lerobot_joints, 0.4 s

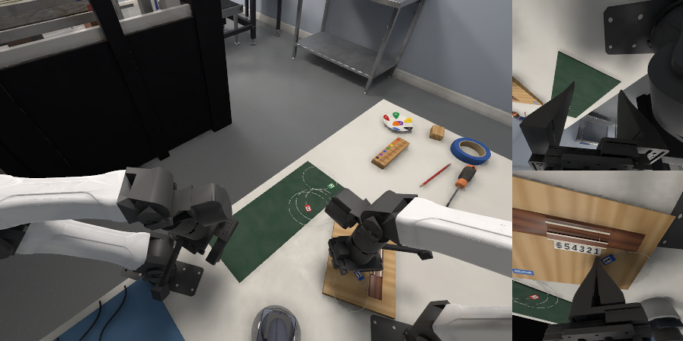R joints 53 -12 137 55 88 -55, 190 -176 27, -3 3 -100, -95 -31 1, 0. L joints 69 -47 142 69 104 49, 110 194 80, 32 -17 -93, 30 95 -6, 75. Camera -85 20 642, 63 16 -76, 25 -97 0
{"right_j1.pos": 53.2, "right_j2.pos": -12.2, "right_j3.pos": 136.9, "right_j4.pos": 54.7, "right_j5.pos": 87.7, "right_j6.pos": -55.0, "right_grip.pos": 0, "left_j1.pos": 68.5, "left_j2.pos": -47.1, "left_j3.pos": 141.6, "left_j4.pos": 69.2, "left_j5.pos": 103.7, "left_j6.pos": 49.5, "left_grip.pos": 100}

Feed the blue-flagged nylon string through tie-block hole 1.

{"right_j1.pos": 52.3, "right_j2.pos": -13.4, "right_j3.pos": 137.7, "right_j4.pos": 54.5, "right_j5.pos": 88.1, "right_j6.pos": -54.0, "right_grip.pos": 0, "left_j1.pos": 68.5, "left_j2.pos": -47.1, "left_j3.pos": 141.6, "left_j4.pos": 69.3, "left_j5.pos": 103.7, "left_j6.pos": 49.5, "left_grip.pos": 100}
